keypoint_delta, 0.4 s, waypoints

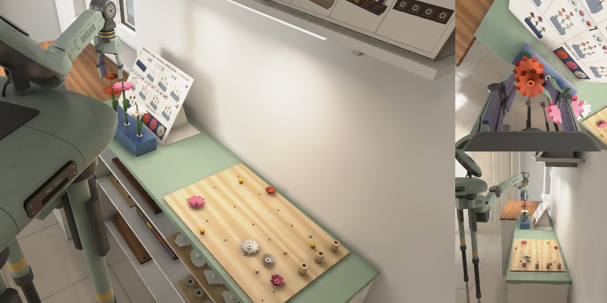R -414 633 1342, 1 100 0, 99 -1 -16, 57. Base. Camera 878, 4 59 81, 100 -7 0

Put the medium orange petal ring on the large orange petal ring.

R496518499503499501494500503 B500500500
